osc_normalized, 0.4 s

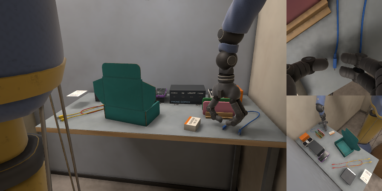R 99 -808 24, -6 -2 -100, -93 -36 6, 21, tips 0 -23 158, 15 21 160, -15 21 160. Base. Camera -478 -249 400, 90 -31 -31, -34 -94 -5

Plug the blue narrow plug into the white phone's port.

[0.043, 0.000, -0.058, -0.061, 0.141, -0.046, 0.84, 0.000, 0.018, 0.000, 0.000, -0.019, 0.000, 0.000, -0.019, 0.000, 0.000, 0.000, -0.001]
